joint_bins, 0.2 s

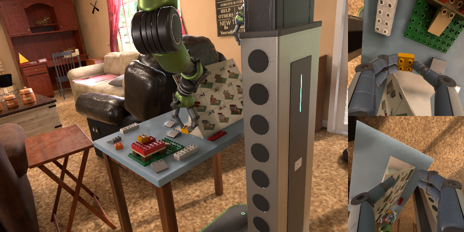R joints 56 -10 131 43 -111 114, 300 -419 342, 0 0 -100, -86 -50 0, 42, tips 0 -30 145, 12 30 146, -12 29 147. L joints -59 -30 99 -43 -63 -88, 226 109 72, 0 0 -100, 97 25 0, 25, tips 0 20 144, 12 -22 146, -12 -22 146. Torso joints 796. Base. Camera -513 735 462, 75 -58 -33, -64 -76 -13

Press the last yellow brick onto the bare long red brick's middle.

128 128 128 128 128 128 86 128 128 128 128 128 128 128 128 128 141 122 142 132 113 132 21 128 128 128 128 128 128 128 128 128 128 128 128 128
